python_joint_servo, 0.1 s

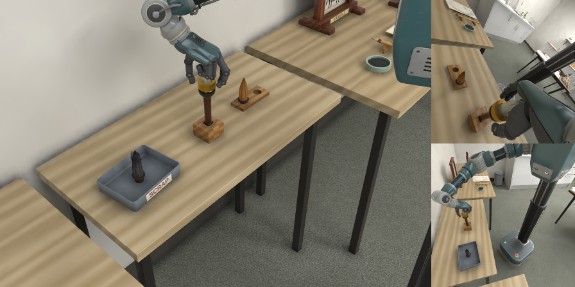R joints 66 28 -84 51 -94 108 15, 530 -230 176, 0 0 -100, -99 -17 0, 55, tips 15 12 124, 23 82 125, 6 82 125, -10 40 65, -21 39 60. Torso joints 842. Base. Camera 129 788 892, 27 -71 -65, -94 -33 -3
arm.servo_j([1.145, 0.484, -1.467, 0.898, -1.644, 1.883, 0.264])
arm.gripper.move(0.055)
arm.move_thumb(0.015, 0.012, 0.124)
arm.move_index(0.023, 0.082, 0.125)
arm.move_middle(0.006, 0.082, 0.125)
arm.move_ring(-0.010, 0.040, 0.065)
arm.move_little(-0.021, 0.039, 0.060)
torso.move(0.842)
base.move(0.000, 0.000, 0.000)

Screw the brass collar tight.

arm.servo_j([1.212, 0.493, -1.650, 1.061, -1.746, 1.855, -0.018])
arm.move_ring(-0.010, 0.040, 0.066)
arm.move_little(-0.021, 0.039, 0.059)
